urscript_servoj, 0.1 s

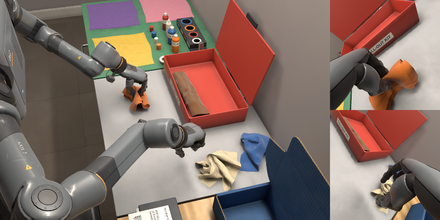R joints 33 80 -57 120 46 -34 38, 557 -231 120, 8 4 -100, 88 46 9, 20, tips 17 21 124, 26 72 125, 6 44 75, -13 40 67. L joints 11 44 -49 122 5 -72 61, 480 129 42, -1 -1 -100, -100 4 1, 0, tips 17 -33 124, 24 -52 124, 6 -49 125, -14 -43 56. Torso joints 691. Base. Camera 300 -844 971, 20 67 -72, 96 -28 1
servoj([0.5719, 1.4045, -0.9879, 2.1008, 0.8001, -0.5944, 0.6562]) # right
rq_move(202) # right
set_thumb([0.017, 0.021, 0.124]) # right
set_index([0.026, 0.072, 0.125]) # right
set_middle([0.006, 0.044, 0.075]) # right
set_ring([-0.013, 0.040, 0.067]) # right
servoj([0.1853, 0.7726, -0.8490, 2.1289, 0.0882, -1.2596, 1.0668]) # left
rq_move(254) # left
set_thumb([0.017, -0.033, 0.124]) # left
set_index([0.024, -0.052, 0.124]) # left
set_middle([0.006, -0.049, 0.125]) # left
set_ring([-0.014, -0.043, 0.056]) # left
set_torso([0.691])
set_base([0.000, 0.000, 0.0000])

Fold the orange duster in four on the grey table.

set_thumb([0.017, 0.021, 0.123]) # right
set_index([0.026, 0.071, 0.125]) # right
set_ring([-0.013, 0.040, 0.066]) # right
servoj([0.1980, 0.7824, -0.8264, 2.1716, 0.1192, -1.3042, 1.0549]) # left
rq_move(255) # left
set_thumb([0.018, -0.046, 0.120]) # left
set_index([0.023, -0.046, 0.122]) # left
set_middle([0.006, -0.042, 0.122]) # left
set_ring([-0.013, -0.043, 0.056]) # left
set_base([0.000, 0.000, 0.0004])
